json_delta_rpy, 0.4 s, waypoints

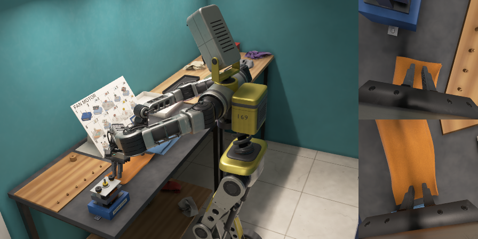R 428 164 26, 1 26 -97, 100 -2 0, 20. L 424 358 25, 0 26 -97, 100 -2 0, 18. Base. Camera -476 1312 970, 44 -76 -47, -88 -47 -7

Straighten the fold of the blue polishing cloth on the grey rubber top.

{"right": {"position": {"x": -20.6, "y": -69.0, "z": 29.9}, "rotation": {"roll": -0.1, "pitch": 0.2, "yaw": 0.0}, "grip": 0.22}, "left": {"position": {"x": -20.9, "y": -69.1, "z": 31.5}, "rotation": {"roll": 0.0, "pitch": -0.1, "yaw": -0.1}, "grip": 0.22}}
